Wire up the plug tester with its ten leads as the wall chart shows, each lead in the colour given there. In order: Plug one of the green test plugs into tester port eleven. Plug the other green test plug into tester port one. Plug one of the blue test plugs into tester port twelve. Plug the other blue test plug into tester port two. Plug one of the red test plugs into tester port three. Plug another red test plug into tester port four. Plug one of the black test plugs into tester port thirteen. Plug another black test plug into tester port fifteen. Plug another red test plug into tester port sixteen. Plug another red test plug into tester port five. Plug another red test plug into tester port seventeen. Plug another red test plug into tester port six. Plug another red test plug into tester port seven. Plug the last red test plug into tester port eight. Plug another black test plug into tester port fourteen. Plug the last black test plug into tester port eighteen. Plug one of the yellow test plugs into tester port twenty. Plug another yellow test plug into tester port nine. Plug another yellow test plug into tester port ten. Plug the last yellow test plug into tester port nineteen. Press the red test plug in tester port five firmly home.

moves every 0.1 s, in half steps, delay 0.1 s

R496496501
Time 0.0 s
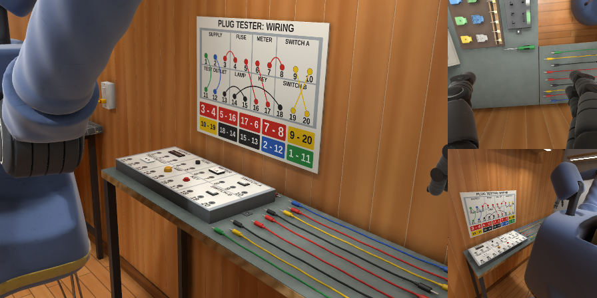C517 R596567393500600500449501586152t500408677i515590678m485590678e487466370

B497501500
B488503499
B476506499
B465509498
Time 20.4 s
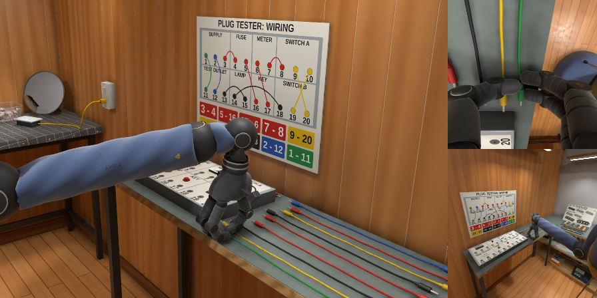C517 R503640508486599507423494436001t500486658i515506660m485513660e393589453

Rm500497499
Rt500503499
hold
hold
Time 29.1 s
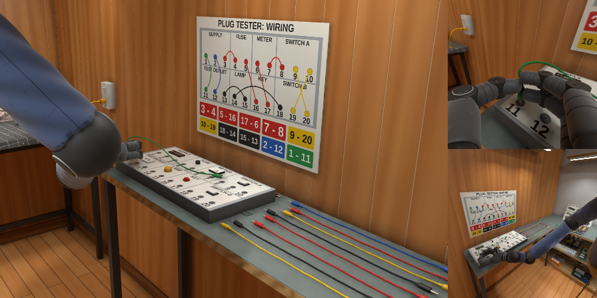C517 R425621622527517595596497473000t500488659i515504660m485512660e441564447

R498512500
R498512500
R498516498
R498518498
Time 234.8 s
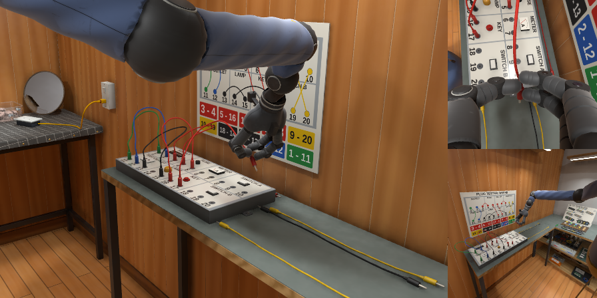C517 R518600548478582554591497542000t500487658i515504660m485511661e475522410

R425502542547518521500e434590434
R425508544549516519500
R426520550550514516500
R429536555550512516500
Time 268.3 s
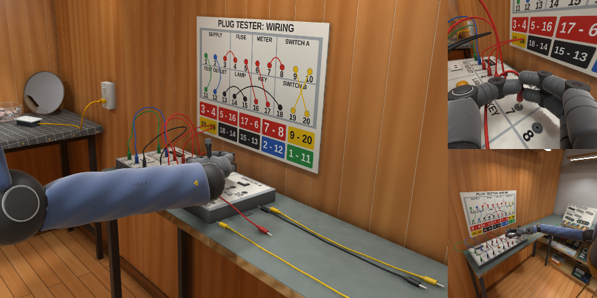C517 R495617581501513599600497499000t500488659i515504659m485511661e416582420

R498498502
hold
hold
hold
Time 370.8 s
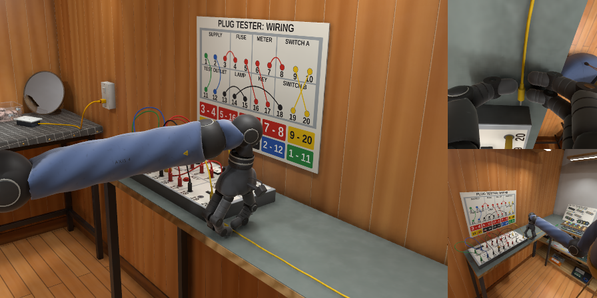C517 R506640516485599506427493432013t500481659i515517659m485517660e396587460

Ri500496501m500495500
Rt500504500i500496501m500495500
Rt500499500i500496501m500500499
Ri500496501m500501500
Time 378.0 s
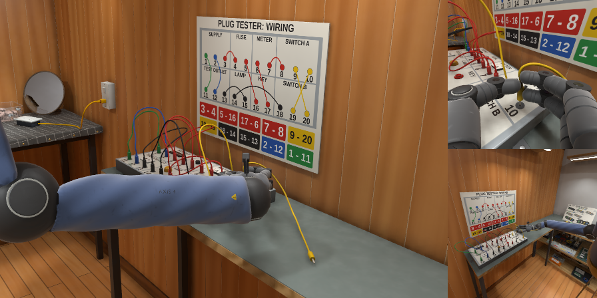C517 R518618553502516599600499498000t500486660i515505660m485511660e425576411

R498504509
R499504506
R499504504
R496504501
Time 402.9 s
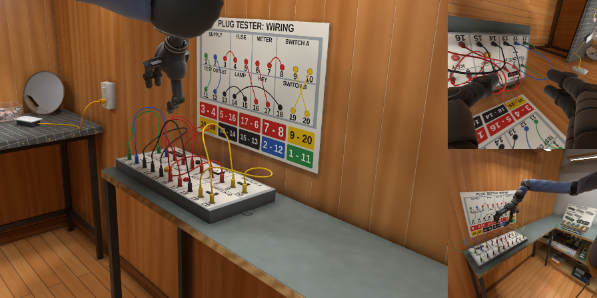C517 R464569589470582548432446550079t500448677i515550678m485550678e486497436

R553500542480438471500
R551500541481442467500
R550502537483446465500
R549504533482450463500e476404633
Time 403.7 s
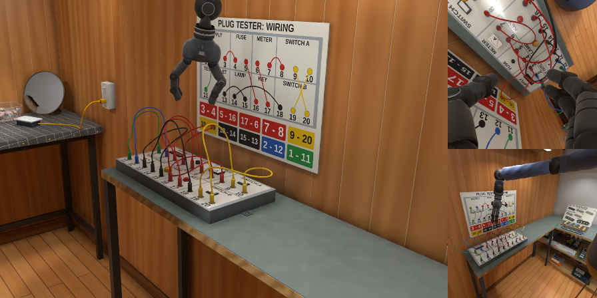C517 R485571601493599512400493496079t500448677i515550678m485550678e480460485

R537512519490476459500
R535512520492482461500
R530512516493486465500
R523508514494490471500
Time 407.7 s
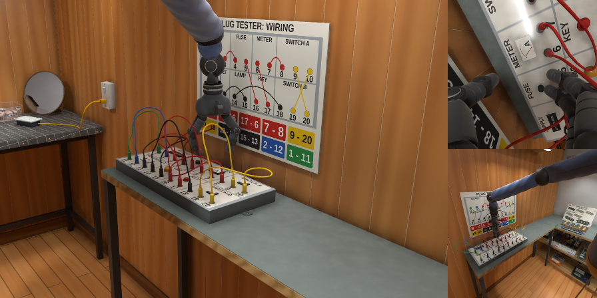C517 R497616605503600500403503477080t500448677i515550678m485551678e463484510

R492518500498500502500
R485514497e489512516
R481508496498500500500
R480502494m500499501
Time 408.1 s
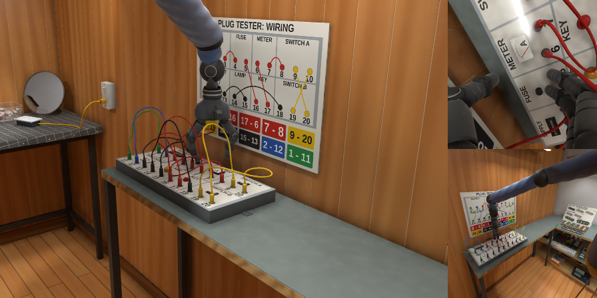C517 R495618605502600499403502477080t500448677i515550678m485552678e462485511

R483498495500498502500m500498501
R487498496
R494498499500500500500
Rm500501500
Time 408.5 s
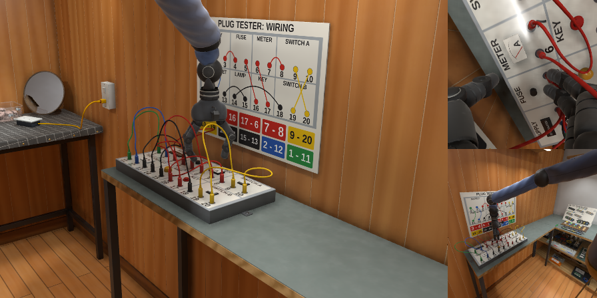C517 R493618604501600499403501477079t500448677i515550678m485549679e463485510

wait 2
Rm500502499
hold
R496498499m500503499
R494500499
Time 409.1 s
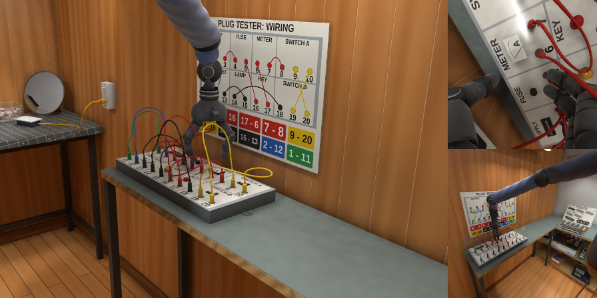C517 R493619604501600499403501477079t500448677i515550678m485549678e463485510

R494504499m500503500
R494506499
R496506499
R496508499m500503500
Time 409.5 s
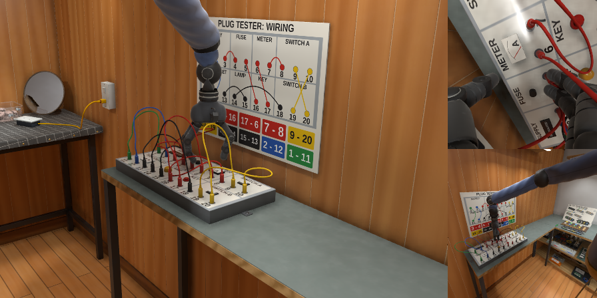C517 R492620604501600499403500477079t500448677i515550678m485550678e463486510

R496508499
R496510499
Rm500503501
R496506499
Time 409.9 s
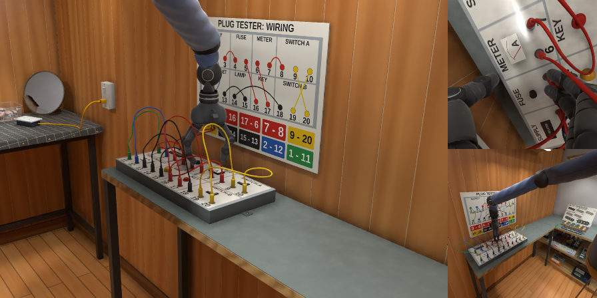C517 R492621604500600499403500477080t500448677i515550678m485551678e462487511

Ri500501501m500502501
hold
R496502499m500501500
hold
Rm500500501
R498502500i500501500m500500501
R504500501
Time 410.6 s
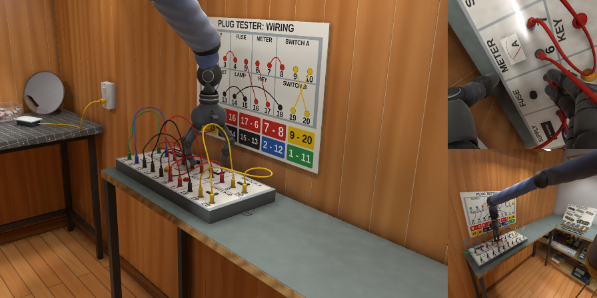C517 R492621604500600499403500477080t500448677i515551679m485552679e462488511

R511498502m500499500
R517490505m500498499
R519484502i500499499m500497499
R516476499501500496500
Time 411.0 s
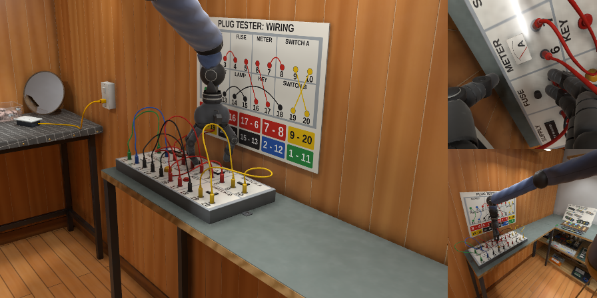C517 R496620605500600499403500477080t500448677i515551678m485551678e461487512

R511472492i500499500
R503474483
R494480481
R487486484
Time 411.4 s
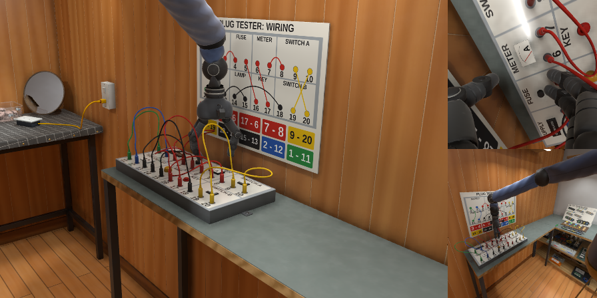C517 R497616602502600500403502477080t500448677i515551678m485551678e465483507

R478492492
R476496495
R481498496
hold
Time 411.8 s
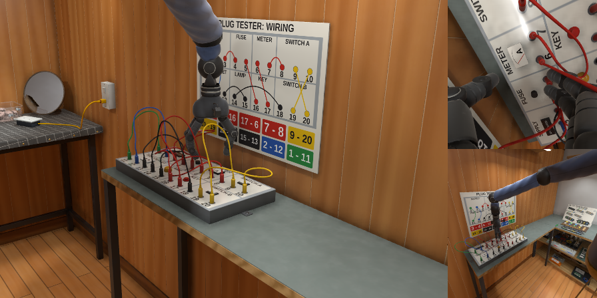C517 R494615601502600500403502477079t500448677i515551678m485549678e467482504

hold
Rm500502500
Rm500503500
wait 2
R498496498m500504501
hold
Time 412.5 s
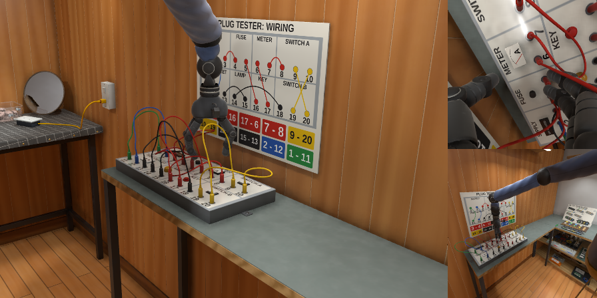C517 R494615600502600500403502477079t500448677i515551678m485549678e467482504

hold
Rm500503500
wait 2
R496500499
R494502499
R494504501m500504499
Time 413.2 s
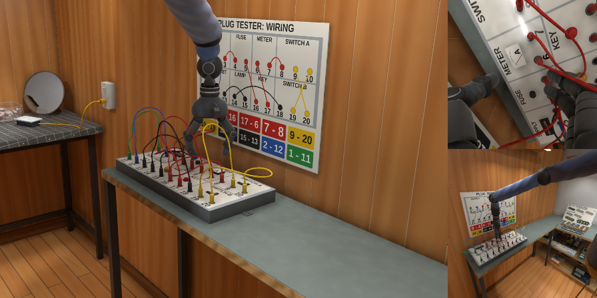C517 R493615600502600500403502477079t500448677i515551678m485550678e467483504

R496506501
R496508501
R498510498
R496512499
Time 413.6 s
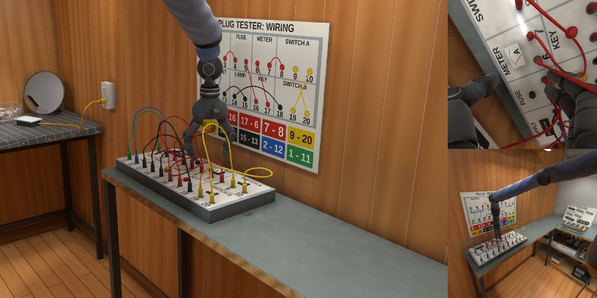C517 R493616600501600500403501477080t500448677i515551678m485551677e467483505

R496514499m500503502
hold
hold
hold
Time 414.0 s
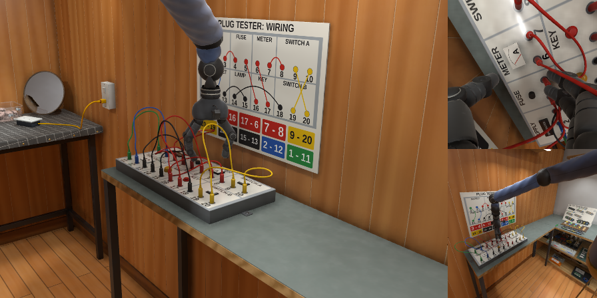C517 R493616600500600500403500477079t500448677i515551678m485550677e466484505

R500512500
R500514500m500505503
R500514500
R500516498
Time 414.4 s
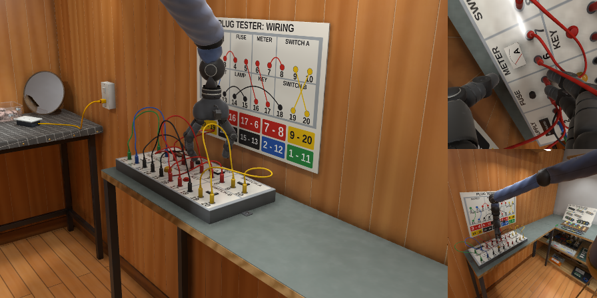C517 R494616601499600500403499477080t500448677i515551678m485551678e466484506

R497516496
hold
R493516495m500503502
hold
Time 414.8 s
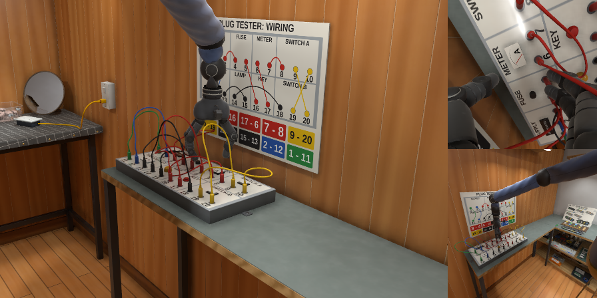C517 R494616601498600500403499477080t500448677i515551678m485551678e466484506

R494516499
hold
R496516501
Rm500504503
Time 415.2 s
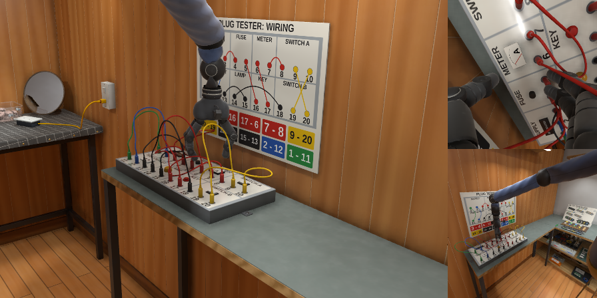C517 R494616601498600500403499477080t500448677i515551678m485551678e466485506

hold
hold
Rm500504502
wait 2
R495512497
R495508497
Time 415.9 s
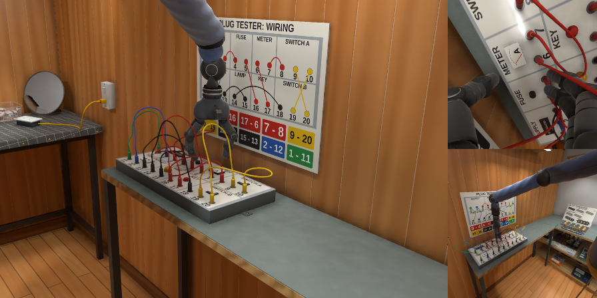C517 R494616601498600500403498477079t500448677i515551678m485550678e466484506

R496502499
R496496499m500505501
R496492499
R496490499
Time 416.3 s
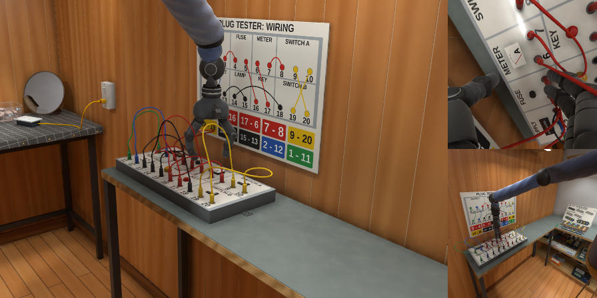C517 R494615601500600500403500477080t500448677i515551678m485551679e467483505

Rm500504500
R496494499
Rm500503499
hold
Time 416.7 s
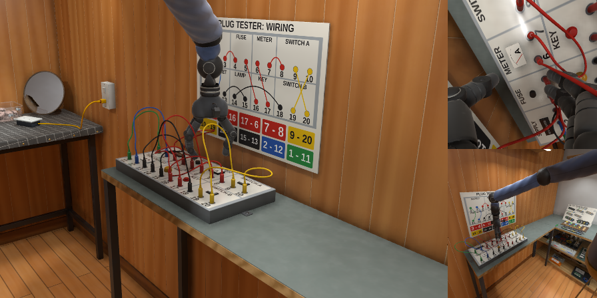C517 R494615601502600500403502477080t500448677i515551678m485551679e467482504

R498498502m500503499
R504494511500500498500
R510484520501500496500m500502499
R511466524501500494500m500500499
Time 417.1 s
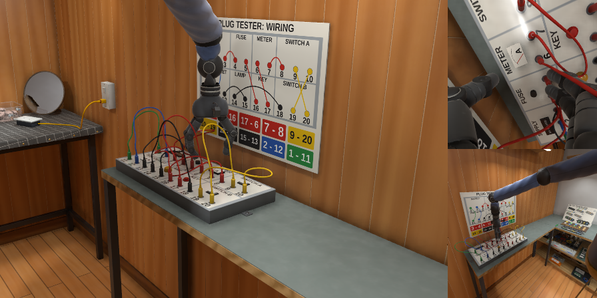C517 R495614602503600500403502477081t500448677i515551678m485554678e466482506

R512450518502500491500m500497500
R506432511502500491500
R500420502502500491500e515446493
R498412500502500487500
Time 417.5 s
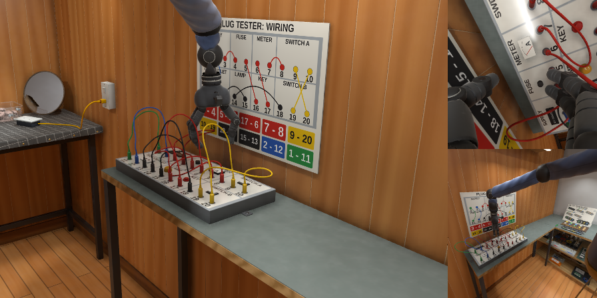C517 R497603605508600501403508477080t500448677i515551678m485551678e469473505

R496406501503500485500
R496408501503500485500
R496414501503500485500
R492438502502500489500
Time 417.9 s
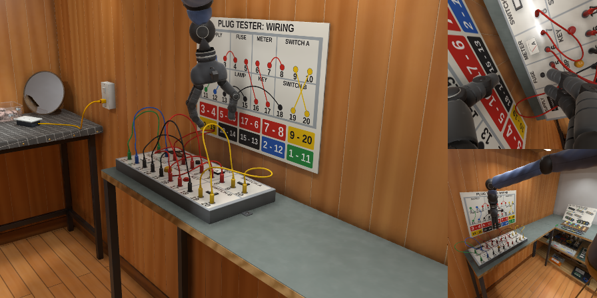C517 R497584605519598504405519477080t500448677i515551678m485551678e473459500

R490460502501500494500
R490472502501500496500
R485472499502502502500
R465474487507514525500
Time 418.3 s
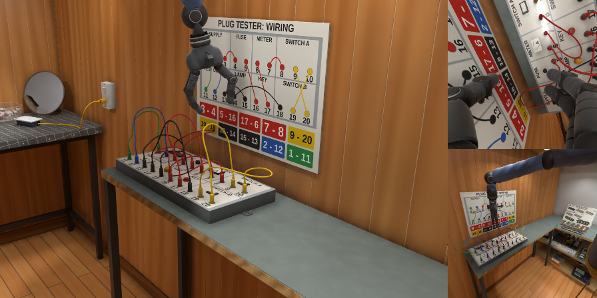C517 R496576606524597506406524478080t500448677i515551678m485551678e474455498

R442476475512524549500
R443480469513530553500
R447484472511532547500e530540439
R448486476511536543500e528546435
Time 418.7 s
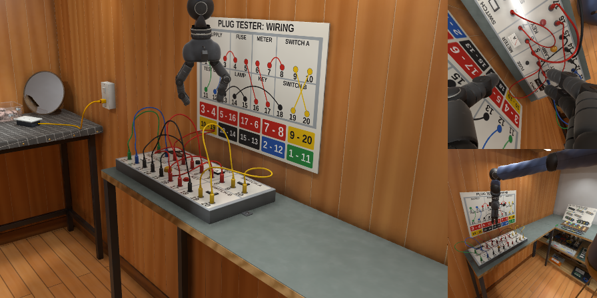C517 R484571600493599513400493499080t500448677i515550678m485551678e481461483

R448486476511540543500
R447488470513544542500
R444490466514548540500
R441492461516554538500
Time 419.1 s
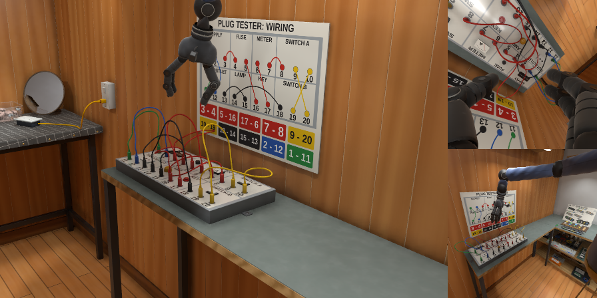C517 R474569595474593525408468524080t500448677i515550678m485551678e487474463

R441494459517560533500
R441496459518564529500
R438496457518566527500e487594356
R438496457513566532500e480582369
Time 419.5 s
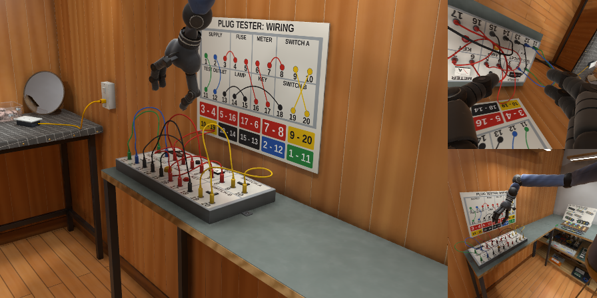C517 R461568586473582551439444557080t500448677i515550678m485551678e487493434

R440496455508564541500
R439502451503554556500
R443506448506544570500e459580388
R451508451514532571500e460558382
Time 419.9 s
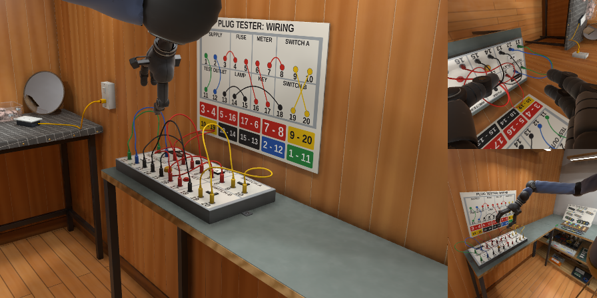C517 R451567578471571564483431570080t500448677i515550678m485551678e481508412

R458508453523524563500e460542382
R461506457528520556500e449552388
R461508459529518545500
R464510462531518534500
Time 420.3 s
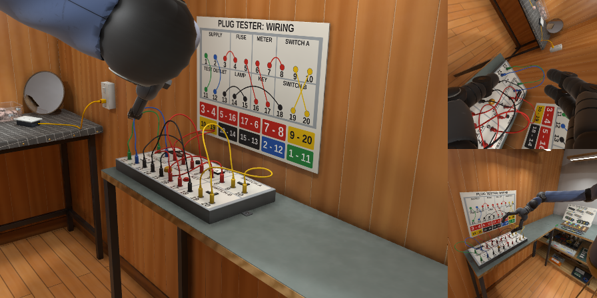C517 R442569569458545579527423558080t500448677i515550678m485551678e472518390

R466510464535520530500
R469510466533526522500
R471510467529532514500
R469508467524538509500
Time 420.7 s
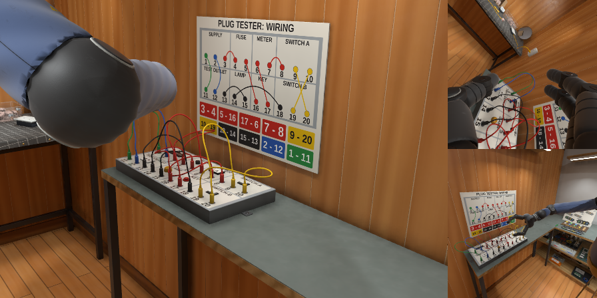C517 R436570562466520592548420535080t500448677i515550678m485551678e456532373

R472510471518546507500e414560436
R476510474509556506500e412564446
R481510477504562509500e405574464
R483512479501564516500e394588483
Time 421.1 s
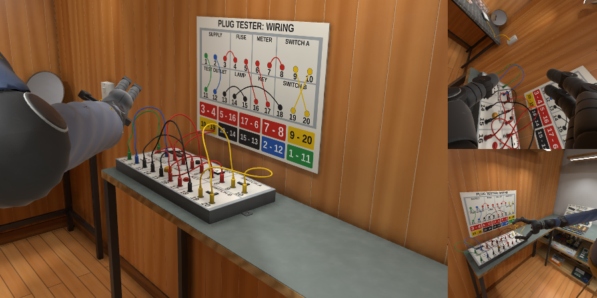C517 R432572556498510599559420510080t500448677i515550678m485551678e439545363

R488514480500566522500e382600501
R490520480500566531500
R491524477501566536500
R494526479504564542500
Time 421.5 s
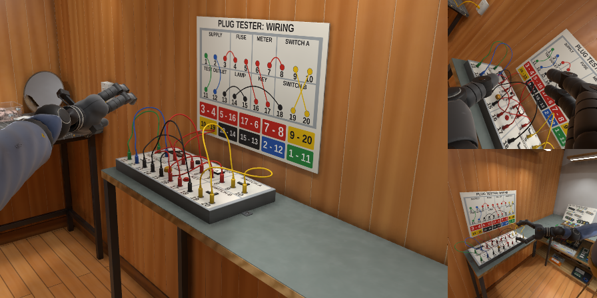C517 R431575552538514591571432481080t500448677i515550678m485551678e414566366

R494526481505560546500e346608574
R498526482506558548500e352596585
R502526481506556552500e356584596
R503526483507550554500
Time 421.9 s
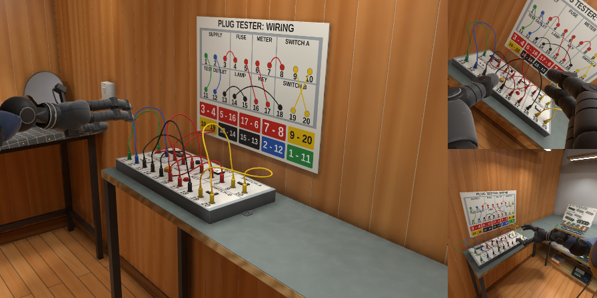C517 R432581546566531569575463445080t500448677i515550678m485551678e386585381

R503526485507544556500
R505524487505538556500
R508520488504530552500e440532588
R504514491502520538500e464520564
